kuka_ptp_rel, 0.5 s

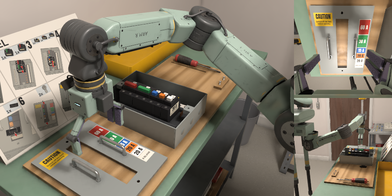R joints 23 112 -78 97 -66 99 81, 651 240 100, -1 -1 -100, -6 -100 1, 120. Torso joints 582. Base. Camera 300 608 548, 42 -71 -56, -86 -50 0

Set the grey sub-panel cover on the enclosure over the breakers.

PTP_REL {A1 -0.42, A2 -0.13, A3 -0.39, A4 -0.24, A5 -0.22, A6 -0.21, A7 0.03}
